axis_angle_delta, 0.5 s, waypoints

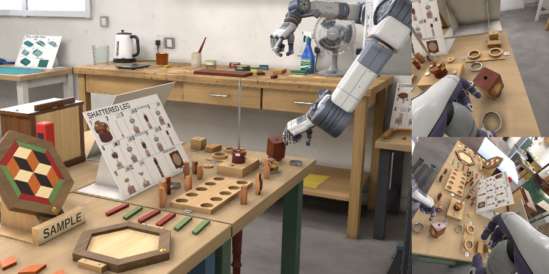R 401 -330 370, 1 0 -100, 62 78 0, 16, tips 17 25 106, 17 69 108, 7 43 74, -10 40 66, -22 39 60. L 339 -134 73, -2 -44 -90, -100 -1 3, 43, tips 15 -7 125, 15 -86 125, 6 -44 75, -10 -40 66, -21 -39 59. Base. Camera 386 1975 587, 14 -96 -23, -99 -14 0

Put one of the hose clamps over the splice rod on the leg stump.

right position: 0.0 0.0 0.0; gripper: 1.7; thumb: 0.0 0.0 0.0; middle: 0.0 0.0 0.0; ring: 0.0 0.0 0.0; little: 0.0 0.0 0.0
left position: -0.3 -1.5 -4.0; rotation: -0.04 -0.20 0.98 9.4; thumb: 0.0 -0.1 0.0; index: 0.0 0.2 0.0; middle: 0.0 0.0 0.0; ring: 0.0 -0.1 0.0; little: 0.0 0.0 0.0
base: 0.0 0.0 0.0
